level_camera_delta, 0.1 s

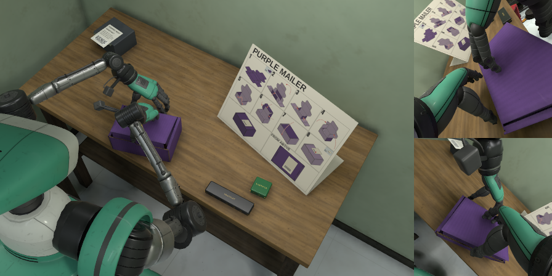R -221 1195 814, -11 99 -5, 29 8 95, 86, tips 15 -2 125, 21 96 125, 4 103 125, -13 97 122, -28 96 106. L -206 1246 930, -2 100 0, -97 -2 24, 96, tips 15 12 123, 21 -105 124, 4 -106 125, -13 -107 122, -28 -103 103. Base. Camera 2103, 0 84 54, 100 0 0

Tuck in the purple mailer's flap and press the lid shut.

R500502501497500501494t500503500i500497500m500495500r500497500l500498501 L500500500500500500499t500500500i500500500m500500500r500500500l500498500 B500500500
